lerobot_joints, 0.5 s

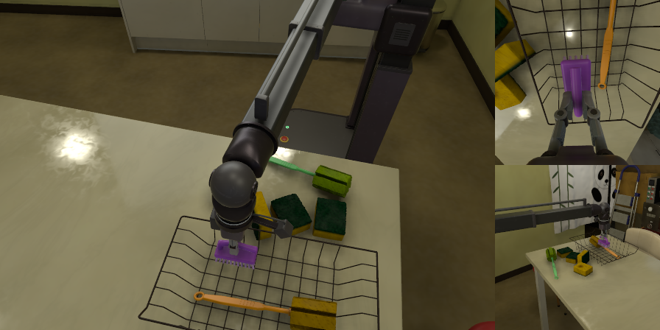R joints -84 312 312 0 -88 81, 172 1103 153, 0 4 -100, -4 100 3, 10. Torso joints 748. Camera 69 1413 801, 16 -61 -77, -97 -25 0
{"j1.pos": -83.7, "j2.pos": 311.6, "j3.pos": 311.6, "j4.pos": 0.1, "j5.pos": -88.0, "j6.pos": 81.2, "grip.pos": 15, "t1.pos": 748.4}

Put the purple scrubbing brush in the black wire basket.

{"j1.pos": -83.7, "j2.pos": 311.5, "j3.pos": 311.5, "j4.pos": 0.2, "j5.pos": -88.0, "j6.pos": 81.1, "grip.pos": 1, "t1.pos": 715.7}
